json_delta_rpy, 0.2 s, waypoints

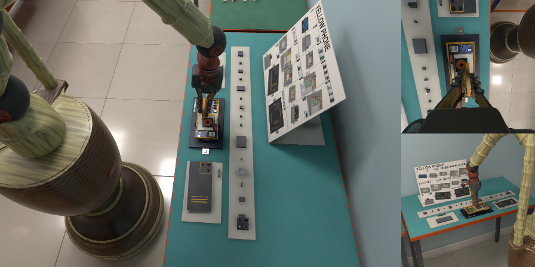R 492 235 72, -8 -8 -99, -99 -12 9, 8. Base. Camera 612 -294 835, -13 49 -86, 98 19 -3

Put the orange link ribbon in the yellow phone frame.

{"arm": {"position": {"x": -3.7, "y": -29.3, "z": -4.1}, "rotation": {"roll": -1.1, "pitch": 0.7, "yaw": 0.0}, "grip": 0.05}}
